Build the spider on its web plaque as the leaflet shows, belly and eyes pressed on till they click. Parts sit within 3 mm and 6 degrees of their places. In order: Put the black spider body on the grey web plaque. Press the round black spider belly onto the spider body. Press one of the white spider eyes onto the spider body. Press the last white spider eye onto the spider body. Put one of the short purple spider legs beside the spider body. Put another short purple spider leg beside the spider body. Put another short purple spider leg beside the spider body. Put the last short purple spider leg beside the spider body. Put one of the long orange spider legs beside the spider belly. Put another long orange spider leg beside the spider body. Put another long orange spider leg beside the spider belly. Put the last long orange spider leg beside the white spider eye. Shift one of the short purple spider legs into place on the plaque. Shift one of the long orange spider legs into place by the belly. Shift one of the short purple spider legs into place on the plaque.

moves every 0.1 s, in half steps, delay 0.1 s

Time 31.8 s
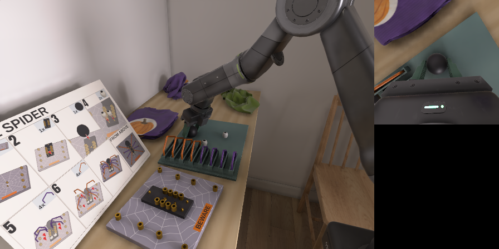C529 R501613431476593528576500565050e556502353

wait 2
R501488497
R501474497
R501450497
R500430496
R498416489503498501500
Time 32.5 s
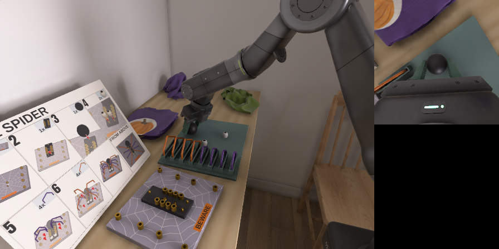C529 R501606431476593528576500565050e559498350

R494414478503496501500
R483430450501492502500
R473454421502486503500
R465478395504482502500
R458490379504478502500
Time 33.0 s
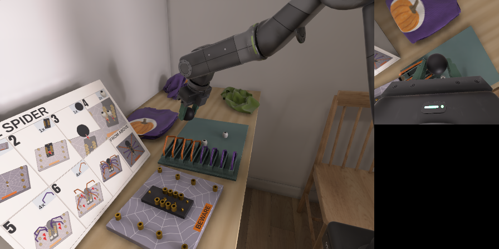C529 R497589420473592528572500570050e564491341

R456496371501476502500
R457498370498476501500
R457500370498478501500
R457500370498478501500
R457498370497476499500
